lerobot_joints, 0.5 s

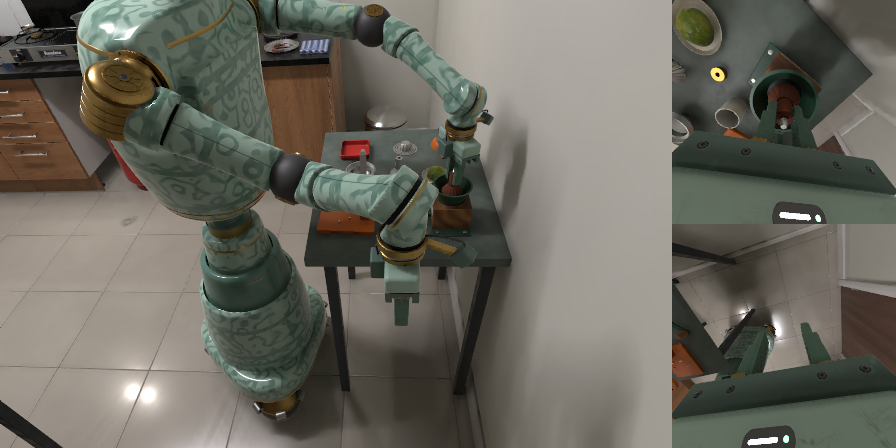R joints 59 -14 39 80 73 152 -112, 542 -342 991, 2 -1 -100, 18 -98 2, 46. L joints 89 11 -113 49 125 -81 95, 593 141 900, -1 1 -100, 58 -81 -1, 21. Torso joints 377. Base. Camera 599 -757 1546, -26 70 -67, 96 28 -8
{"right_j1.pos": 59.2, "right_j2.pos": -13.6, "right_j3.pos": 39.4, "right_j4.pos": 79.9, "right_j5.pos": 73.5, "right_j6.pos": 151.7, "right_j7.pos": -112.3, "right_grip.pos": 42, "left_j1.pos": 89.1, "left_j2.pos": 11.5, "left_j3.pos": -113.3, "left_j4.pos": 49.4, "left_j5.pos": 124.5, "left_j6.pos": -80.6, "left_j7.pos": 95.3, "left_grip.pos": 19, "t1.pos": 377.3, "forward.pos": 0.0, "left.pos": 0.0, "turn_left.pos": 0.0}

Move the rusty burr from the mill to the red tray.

{"right_j1.pos": 59.4, "right_j2.pos": -13.8, "right_j3.pos": 39.6, "right_j4.pos": 80.2, "right_j5.pos": 73.0, "right_j6.pos": 151.8, "right_j7.pos": -112.7, "right_grip.pos": 42, "left_j1.pos": 99.7, "left_j2.pos": 16.4, "left_j3.pos": -113.0, "left_j4.pos": 60.6, "left_j5.pos": 130.4, "left_j6.pos": -87.9, "left_j7.pos": 100.3, "left_grip.pos": 0, "t1.pos": 376.3, "forward.pos": -0.1, "left.pos": -0.1, "turn_left.pos": 0.0}
